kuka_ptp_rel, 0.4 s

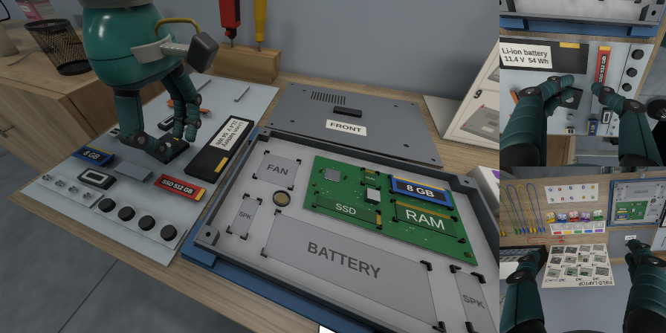R joints 150 92 -101 89 -61 115 119, 398 -388 485, 0 0 -100, 0 100 0, 126, tips 0 -75 146, 12 74 147, -12 74 147. L joints 96 72 -101 135 -105 64 -94, 325 203 65, 0 0 -100, -100 0 0, 25, tips 0 21 146, 12 -20 146, -12 -21 146. Torso joints 453. Base. Head 22 49. Camera 179 29 236, 61 24 -75, 37 -93 0

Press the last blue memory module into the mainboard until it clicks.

R: PTP_REL {A1 -0.19, A2 -0.06, A3 -0.10, A4 -0.04, A5 -0.01, A6 -0.15, A7 -0.09}
L: PTP_REL {A1 -4.48, A2 21.43, A3 -3.75, A4 2.15, A5 -0.63, A6 -5.44, A7 -19.96}
L: GRIP(25.1)
